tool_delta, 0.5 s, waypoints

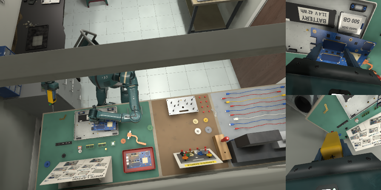R -709 1178 516, -21 81 -54, 93 0 -37, 42. L -395 1415 384, -1 100 0, 100 1 4, 72. Base. Camera 1529, -3 92 40, 100 3 0

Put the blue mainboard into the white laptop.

R499499499500500500490 L500500500500500500490 B524440517
